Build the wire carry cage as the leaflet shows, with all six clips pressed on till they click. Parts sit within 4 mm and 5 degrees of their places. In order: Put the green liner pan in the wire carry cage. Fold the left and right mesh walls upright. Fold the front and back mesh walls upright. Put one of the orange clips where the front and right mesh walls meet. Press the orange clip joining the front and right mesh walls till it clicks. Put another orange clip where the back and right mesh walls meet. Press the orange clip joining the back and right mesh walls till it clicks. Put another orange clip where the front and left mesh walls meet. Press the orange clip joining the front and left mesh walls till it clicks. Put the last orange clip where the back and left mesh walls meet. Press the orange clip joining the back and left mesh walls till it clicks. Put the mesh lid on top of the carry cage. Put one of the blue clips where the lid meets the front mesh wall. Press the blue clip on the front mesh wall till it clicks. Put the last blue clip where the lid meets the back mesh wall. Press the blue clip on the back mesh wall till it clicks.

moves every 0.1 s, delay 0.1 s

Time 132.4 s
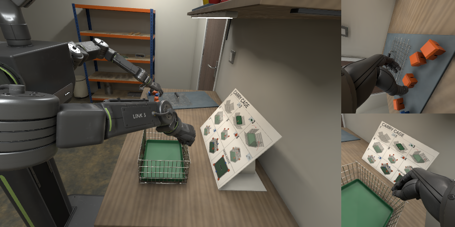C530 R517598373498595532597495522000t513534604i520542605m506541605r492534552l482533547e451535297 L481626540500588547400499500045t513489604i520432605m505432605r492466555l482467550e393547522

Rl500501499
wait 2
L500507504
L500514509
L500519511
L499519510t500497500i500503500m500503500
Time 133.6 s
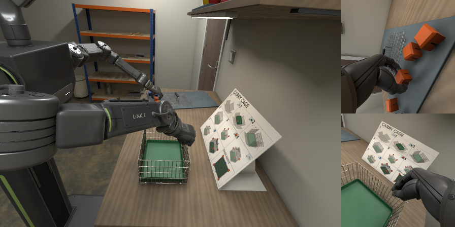C530 R517598373498595532597495522000t513534604i520542605m506541605r492534551l482534546e451535297 L481634545500588547400499500034t513484604i520438605m505438605r492466555l482467550e397551522

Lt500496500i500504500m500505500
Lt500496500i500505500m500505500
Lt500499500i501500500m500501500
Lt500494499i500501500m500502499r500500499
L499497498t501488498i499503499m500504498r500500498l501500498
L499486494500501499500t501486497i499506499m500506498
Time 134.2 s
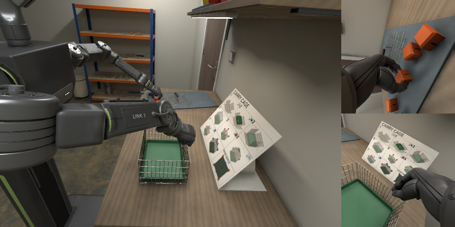C530 R517598373498595532597495522000t513534604i520542605m506541605r492534551l482534546e451535297 L481634545500588547400499500028t513483605i520441605m505442606r492466555l482467550e397551522

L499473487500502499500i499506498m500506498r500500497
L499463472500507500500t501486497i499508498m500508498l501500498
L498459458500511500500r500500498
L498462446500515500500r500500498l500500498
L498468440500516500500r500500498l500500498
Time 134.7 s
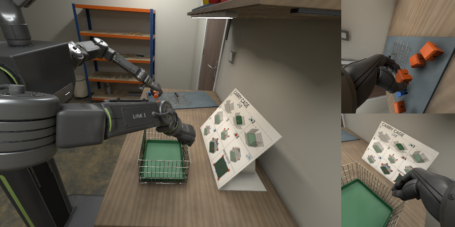C530 R517598373498595532597495522000t513534604i520542605m506541605r492534551l482534546e450535297 L481623537503588547400500507026t513481605i519442605m506442606r492466552l483467547e392546522

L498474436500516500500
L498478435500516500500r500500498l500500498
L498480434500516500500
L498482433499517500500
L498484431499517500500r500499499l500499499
